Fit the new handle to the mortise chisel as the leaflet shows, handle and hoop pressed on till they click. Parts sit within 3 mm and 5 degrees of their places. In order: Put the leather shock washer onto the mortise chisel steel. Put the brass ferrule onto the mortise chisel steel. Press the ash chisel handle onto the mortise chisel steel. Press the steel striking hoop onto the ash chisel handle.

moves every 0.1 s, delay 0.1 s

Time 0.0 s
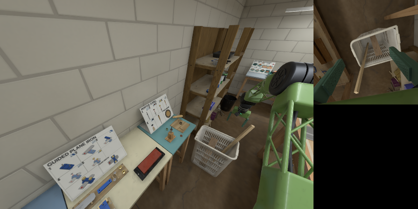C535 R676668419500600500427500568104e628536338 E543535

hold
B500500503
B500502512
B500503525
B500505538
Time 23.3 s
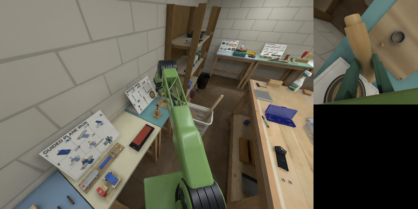C542 R514709525514598516547508412028e520576428 E491542

R499485477510494490500
R499486480509495491500
R499487482508496492500
R499488482508496492500
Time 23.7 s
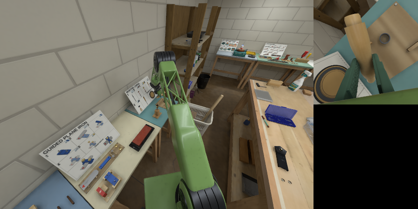C542 R513702515526590533556514419028e513558418 E491542

R499487482508495492500
R498488482508495492500
R499488483508496492500
R499487482508496492500
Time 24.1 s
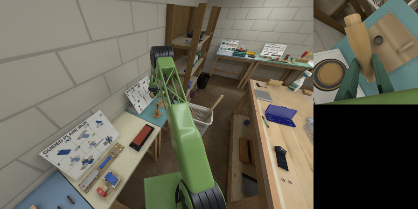C542 R513697508533583545563516424028e509552414 E491542

R498486481508495491500
R498484479509495490500
R498483476511494490500
R497480474512494489500
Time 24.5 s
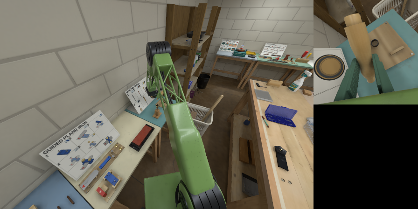C542 R512690498539570559572517432028e503544407 E491542

R497479473513494488500
R497480473513493488500
R496480472512493488500
R496478472512494488500
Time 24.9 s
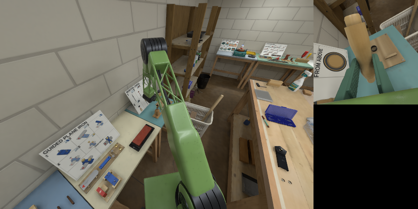C542 R510681486542551575581516444028e496540402 E491542

R496479472513494488500
R497479472513493488500
R496479471513493487500
R495479471513494487500
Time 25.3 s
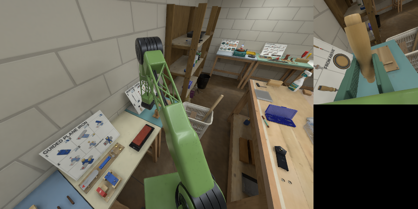C542 R508673475541531586588512454028e492539400 E491542

R495480471513494488500
R496480473512494489500
R497481474511495489500
R498490482509497492500
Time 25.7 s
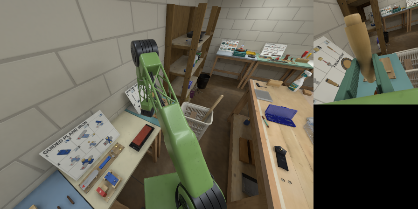C542 R506663462535507593594503465028e485543400 E491542

R499500490506498495500
hold
R501501499
hold
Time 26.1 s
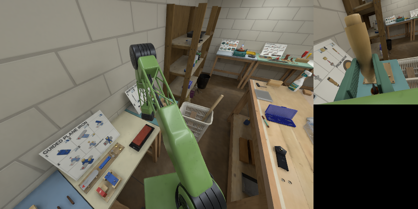C542 R505663459533501594594501467028e483547402 E491542

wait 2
R500500500
R500502500
R500507499501500499500
R499513499
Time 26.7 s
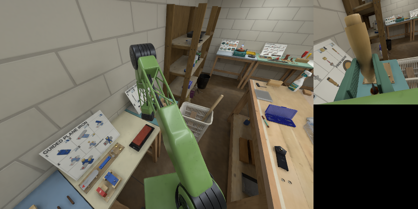C542 R506663459533501594594500467028e483548403 E491542

R499521500
R500524500
R500523500
R500518500
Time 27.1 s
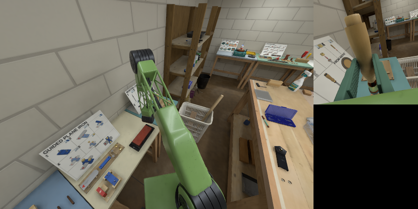C542 R505671459533500594594500467028e481556406 E491542

R500514499
R500510500
hold
hold
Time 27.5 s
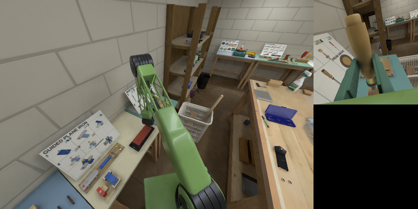C542 R505676459533498594594500467028e479562410 E491542

R500503501
R500500501
R500497500
R500495499
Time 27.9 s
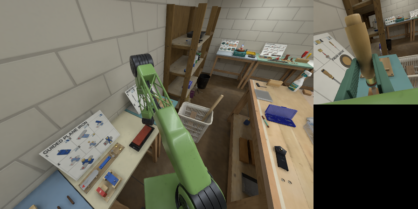C542 R505676459533499594594500467028e479561408 E491542

hold
hold
R500499500
hold
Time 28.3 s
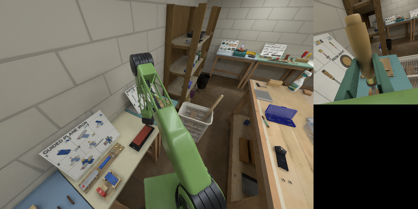C542 R505675458533499594594500467028e480560408 E491542

R500500500
R500502500
R500504500500500500516
hold
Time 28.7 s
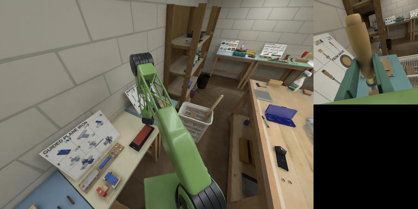C542 R505675459533500594594500467028e480561409 E491542

hold
hold
hold
hold
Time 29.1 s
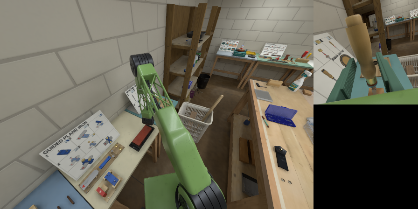C542 R505676459533500594594500467044e479561409 E491542

R498500493
R497501486
R502503478497501502500
R512505474493502504500
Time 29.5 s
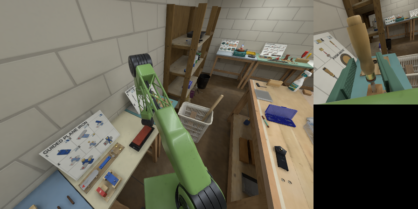C542 R505676454533500594594500467044e478561408 E491542

R529507481489503507500
R542510492486504509500
R549512498484504510500
R547512498484504510500
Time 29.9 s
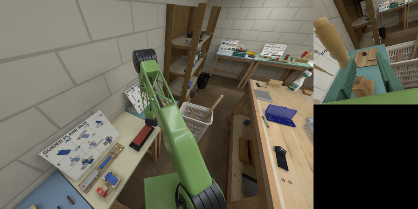C542 R521680448537523590592505461044e490552408 E491542

R541512503484504510500
R534512508483504510500
R525513513483504510500
R519514518483504510500
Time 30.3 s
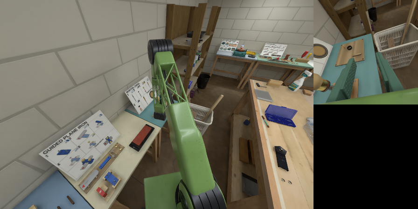C542 R536686451537548579589508454044e511540407 E491542

R514515524483504510500
R510514527484504510500
R504514530484504510500
R499515532484504510500
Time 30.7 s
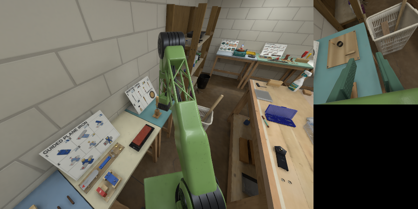C542 R540692462533570563584509447044e522534405 E491542

R496514532485504510500
R494512530487503509500
R494510526489502507500
R495507519492502505500
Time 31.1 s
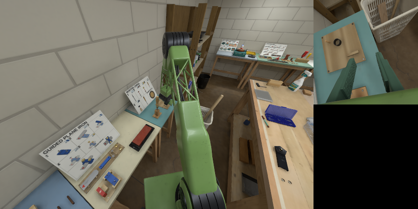C542 R538697474527584548581508441044e526535406 E491542

R496505514494502504500
R496504512496501503500
R497504512496501503500
R497504511495501503500
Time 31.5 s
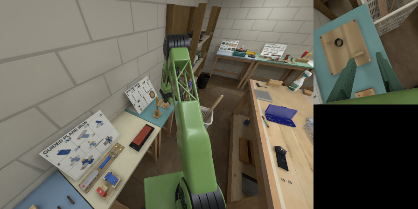C542 R537700481523589539579507439044e528538409 E491542

R497504512495501503500
R497505512496501503500
R497505511496501503500
R497503511496501503500
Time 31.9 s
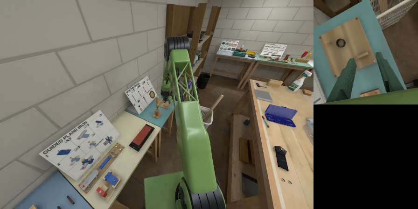C542 R535702486519592533577506437044e529541411 E491542

R497503511496501503500
R498504511496501502500
R498504511496501502500
R497504511496501503500
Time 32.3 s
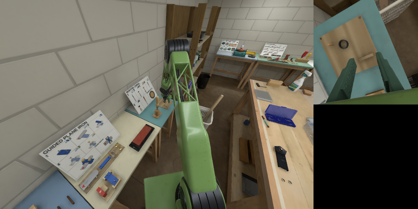C542 R534703490517595527576505435044e530545413 E491542

R496504511496501503500
R496505514494501504500
R495506518493502505500
R494507520492502505500
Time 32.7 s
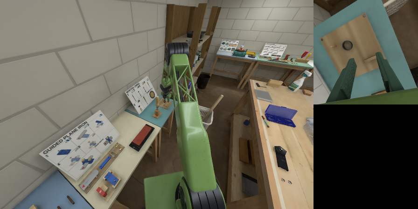C542 R533705496512597520575504434044e531548416 E491542

R493507521492502505500
R492509526490503506500
R492511530489503508500
R494513523492502506500
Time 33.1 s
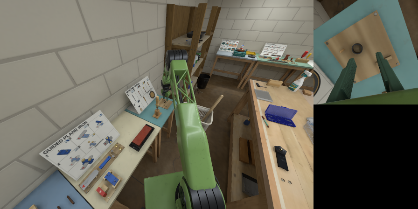C542 R529709507503600503571500430044e533563424 E491542

R497513511496501503500
R499508502
R500504500
hold
